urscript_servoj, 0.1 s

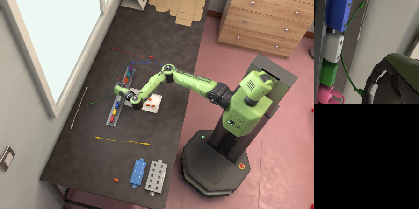R joints -4 76 94 -105 18, 304 -703 100, -74 -60 -30, 63 -78 1, 0, tips 18 38 106, 20 56 108, 7 45 63, -10 43 56. Torso joints 497. Base. Camera 1098 119 1669, -45 -30 -84, -65 76 7
servoj([-0.0685, 1.3177, 1.6435, -1.8374, 0.3184])
rq_move(255)
set_thumb([0.018, 0.038, 0.106])
set_index([0.020, 0.056, 0.108])
set_middle([0.007, 0.045, 0.063])
set_ring([-0.010, 0.043, 0.056])
set_torso([0.497])
set_base([0.000, 0.000, 0.0000])

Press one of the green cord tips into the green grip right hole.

servoj([-0.1117, 1.3010, 1.6427, -1.7985, 0.3557])
set_thumb([0.019, 0.046, 0.102])
set_index([0.020, 0.047, 0.103])
set_ring([-0.010, 0.044, 0.055])
set_base([0.000, 0.000, -0.0001])
